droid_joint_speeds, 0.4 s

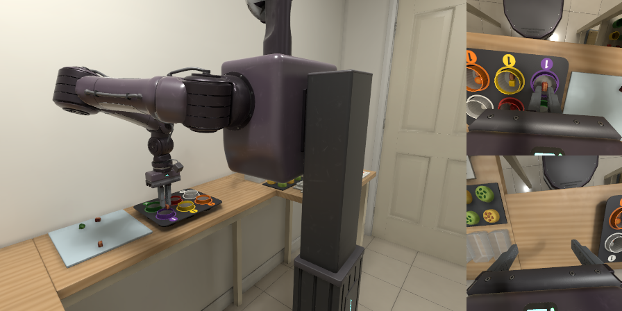R joints 113 61 -120 110 -77 7 139, 445 -300 141, 0 1 -100, 3 100 1, 110. L joints 98 31 -113 106 -70 1 162, 437 114 78, 0 1 -100, 3 100 1, 12. Torso joints 790. Base. Camera -316 565 442, 66 -71 -23, -74 -68 -2

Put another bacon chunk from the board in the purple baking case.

[0.00, 0.00, 0.00, 0.00, 0.00, 0.00, -0.01, 0.00, -0.02, -0.03, 0.00, -0.02, -0.01, -0.01, -0.02, 0.91, 0.000, 0.000, 0.000, 0.000]
